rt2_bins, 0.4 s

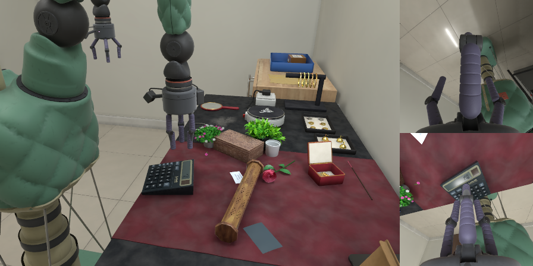R 47 -459 132, 1 -1 -100, -97 -25 -1, 36. L 544 -3 233, 0 0 -100, 0 -100 0, 102. Camera -617 -648 477, 89 19 -42, 21 -98 0

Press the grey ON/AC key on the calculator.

0 108 136 121 129 128 125 164 128 128 128 128 128 128 0
